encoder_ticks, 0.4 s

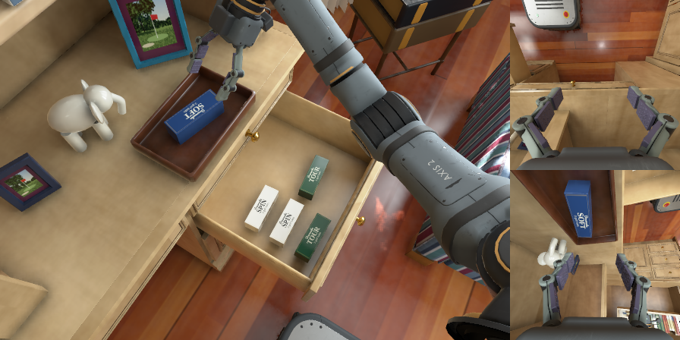R joints 48 39 68 68 -110 -73, 593 -366 494, 21 57 -80, -96 29 -5, 74. L joints -2 134 119 129 -69 22, 402 337 553, 0 0 -100, 0 100 0, 106. Torso joints 589. Camera 274 -25 1029, 24 -37 -90, -85 -52 -1
2591,2486,2820,2827,798,1221,74,2027,3569,3404,3516,1268,2301,106,589

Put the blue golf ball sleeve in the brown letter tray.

done
